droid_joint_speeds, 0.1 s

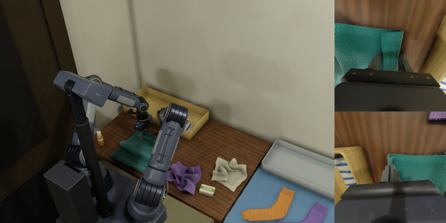R joints -22 53 7 88 -41 46 -34, 519 8 36, 18 0 -98, -98 0 -18, 4. L joints 6 44 13 95 -39 50 -59, 501 182 17, 0 -1 -100, 100 -1 0, 52. Torso joints 493. Base. Camera -607 -828 1376, 62 47 -63, 57 -82 -5

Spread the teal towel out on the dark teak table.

[0.00, 0.00, 0.00, 0.00, 0.00, 0.00, 0.00, 0.98, 0.00, 0.04, 0.01, -0.08, 0.01, 0.04, -0.03, 0.62, 0.000, 0.000, 0.000, 0.00]
